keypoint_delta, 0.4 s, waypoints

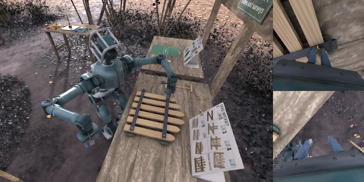R -255 781 383, -1 100 0, -70 0 -71, 64. L 313 867 858, 0 100 0, 72 0 70, 15. Base. Camera 922, 1 68 73, 100 -2 0

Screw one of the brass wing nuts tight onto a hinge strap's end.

R500500500 L500500500515500515485500485 B500500500
